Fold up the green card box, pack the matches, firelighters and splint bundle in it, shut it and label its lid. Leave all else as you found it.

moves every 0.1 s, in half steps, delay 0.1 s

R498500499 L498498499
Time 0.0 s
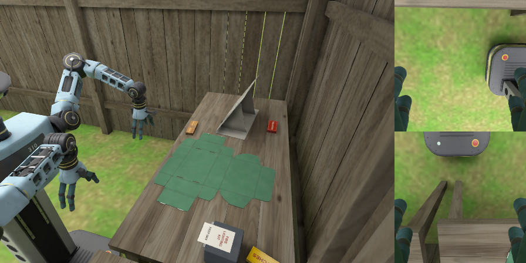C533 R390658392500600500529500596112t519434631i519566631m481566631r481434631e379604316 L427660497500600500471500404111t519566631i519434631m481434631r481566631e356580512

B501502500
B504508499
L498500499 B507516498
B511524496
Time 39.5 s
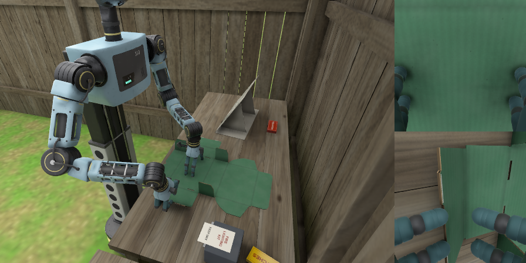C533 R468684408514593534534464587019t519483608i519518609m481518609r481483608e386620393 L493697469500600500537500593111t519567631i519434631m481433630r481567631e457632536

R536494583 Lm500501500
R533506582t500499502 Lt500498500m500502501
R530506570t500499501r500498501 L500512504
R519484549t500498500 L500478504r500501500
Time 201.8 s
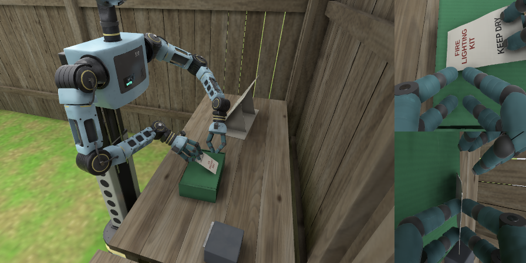C533 R498666449584550477548413487000t519496630i519507630m481505631r481494630e405629401 L518667460486582444404502526004t518510631i519490631m481490631r481511631e497595556

R480542505506500517500 L476512426
R484536503505500520500e504500501 L477514429e510512437
R488524502503500516500 L482522443e504512446
R494514500 L488528460
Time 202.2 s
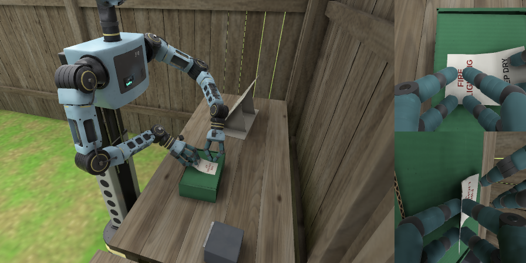C533 R494674450580557478555418485000t519496630i519507630m481505631r481494630e404629402 L515670448486582444404502526004t518510631i519490631m481490631r481511631e498598547

L490530478
L494526489
L497518497
R498498501
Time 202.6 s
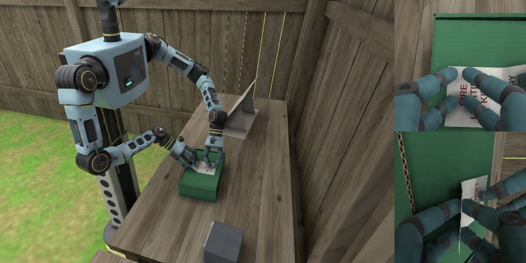C533 R494676450577560479558420484000t519495630i519507630m481505631r481494630e405629402 L513674443486582444404502526004t518510632i519490631m481490631r481510631e498600541

hold
hold
Lr500499500
hold
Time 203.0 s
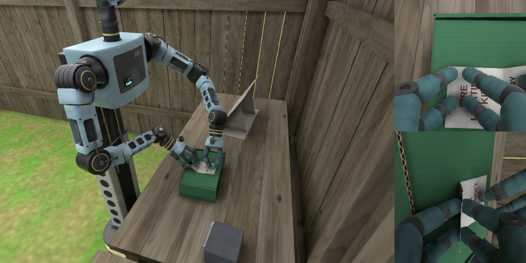C533 R494676450577560479558420485000t519495630i519507630m481505631r481494630e405629402 L513674443486582444404502526004t518510632i519490631m481491631r481510631e498600541

Rt500508497i500487494m500485493r500514493 Lm500499501
R498496501503500503500t500503499i500496498m500495498r500505498
R498494501504500505500t500499500i500501500m500501500r500499500
R498492501503500509500t500497500i500504500m500503500r500497500 Lm500498501
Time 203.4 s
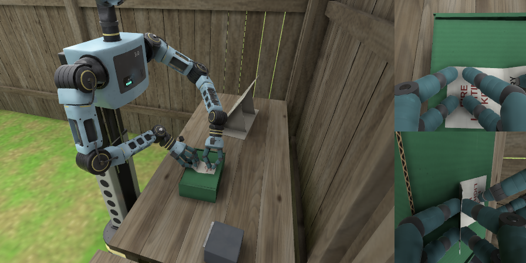C533 R494676450577560479558420484000t519495631i519507630m481505631r481494630e405629402 L513674443486582444404502526004t518510632i519490631m481491631r481511631e498600540

R500490500503498509500t500495499i500505500m500505499r500495500
R500490500503498509500t500488499i500512500m500514499r500487499
R498490501503500509500t500487499i500509501m500512500r500486500
R496492501503500508500t500489499r500487499 Lr500498500
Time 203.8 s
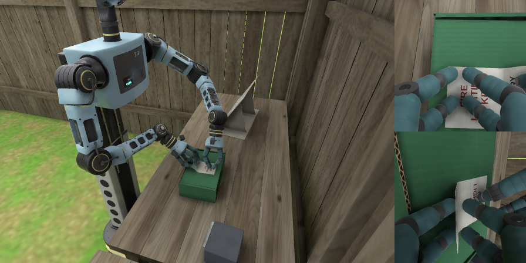C533 R494675450574564480562423483004t519489631i519510630m481508631r481489631e406629402 L513674443486582444404502526004t518510632i519490631m481491631r481511631e498600541

Rt500493499i500503500r500491499
Ri500502500 Lm500497501
Rt500502499i500494498m500494498r500504499
Rt500509499i500487496m500486496r500514497
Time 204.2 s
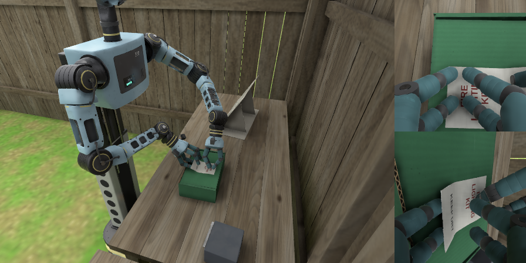C533 R495674450572567480564425483025t519477630i519518631m481519631r481477630e406629402 L513674443486582444404502526004t518510632i519490631m481491631r481511631e498600541

Rt500514497i500480492m500480492r500521494 Lm500497502
Rr500519494 Lm500497502
Ri500491497m500491497r500512496
Rt500502500i500500502m500499501r500505499 Lm500496502
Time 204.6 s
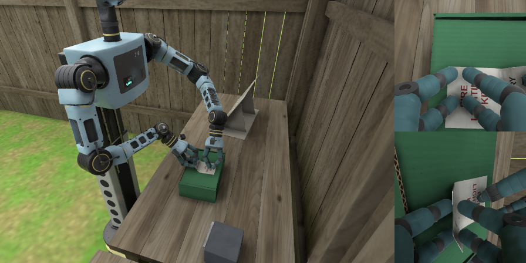C533 R495674450572567481564426483000t519487629i519502625m481503626r481489629e406629402 L513674443486582444404502526004t518510632i519490631m481491631r481510631e498600541

Rt500500501i500503503m500502502r500501500
Rt500498501i500504503m500504502r500499501
R496498501t500500499i500507503m500506502r500501500 Lr500497501
Rt500501499i500504500m500504500r500501499 Lm500495502
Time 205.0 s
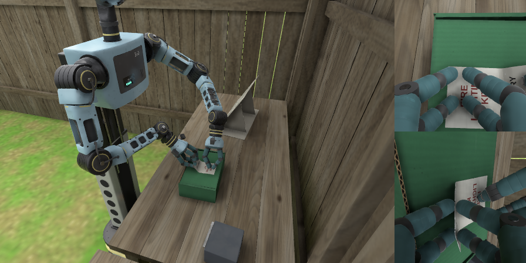C533 R494674450572567481565426482001t519487630i519504628m481504628r481488630e406629402 L513674443487582444404502526004t518510631i519490631m481491631r481510631e498600541

Ri500504500m500504500r500501499
Ri500504500m500504500 Lr500498500
Rt500501500i500505501m500504501
Ri500505501m500505501 Lr500499500
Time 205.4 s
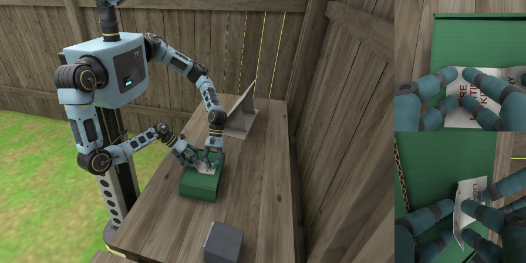C533 R494674450572567481565426482006t519487629i519509628m481509628r481488630e406629402 L513674443486582444404502526004t518510632i519490631m481490631r481509632e498600541

Ri500505501m500505501
Ri500505501
Ri500505501m500505501 Lr500499499
Ri500505500m500504500 Lr500500499
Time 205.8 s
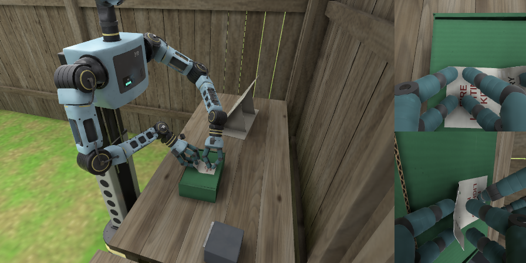C533 R494674450572567481565426482011t519487629i519514630m481514629r481488629e406629402 L513674443486582444404502526004t518510631i519490631m481490631r481509632e498600540

hold
L498510501
hold
hold
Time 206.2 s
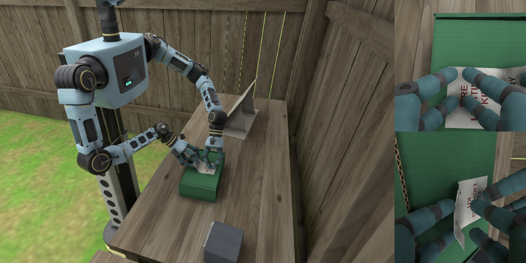C533 R494674450572567481565426482015t519487629i519519630m481518629r481488629e406629402 L513674443487582444404502526004t518510632i519490631m481491631r481510631e498600540

R496500499501500502500
R492500501501500504500
R488502502503500508500
R486500503501500510500 Lm500494502
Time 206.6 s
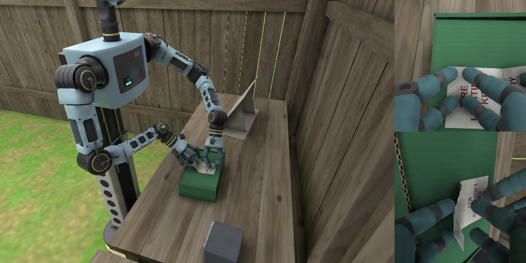C533 R494674450571568481565426482016t519487629i519519630m481518629r481488629e406629402 L513674443487582444404502526004t518510632i519490631m481491631r481510631e498600540

R484500503501500510500 Lr500498500
Rr500502499
hold
Lm500494503r500498501
